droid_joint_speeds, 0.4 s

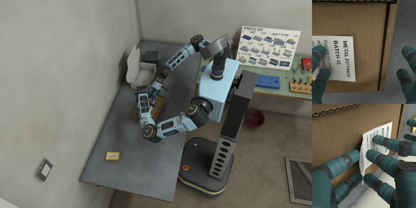R joints 71 42 -97 103 -95 31 151, 472 4 107, 19 67 -71, 2 73 69, 6, tips 18 -12 132, 19 10 132, -19 7 129, -19 -10 130. L joints 53 30 -65 95 56 -98 -31, 473 123 90, 4 5 -100, -5 100 5, 101, tips 19 58 131, 19 -59 131, -19 -58 131, -19 57 131. Torso joints 741. Base. Camera -102 936 1462, 30 -53 -79, -90 -43 -6

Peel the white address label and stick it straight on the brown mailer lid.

[0.00, 0.01, 0.00, 0.01, 0.00, 0.00, 0.00, 0.67, 0.000, -0.036, -0.006, 0.000, 0.017, -0.002, 0.000, 0.024, 0.004, 0.000, -0.020, 0.001, 0.00, 0.00, 0.00, 0.01, 0.00, 0.00, 0.01, 0.21, 0.000, 0.000, 0.000, 0.000, 0.001, 0.003, 0.000, 0.000, 0.000, 0.000, 0.000, 0.000, 0.000, 0.000, 0.000, 0.000]
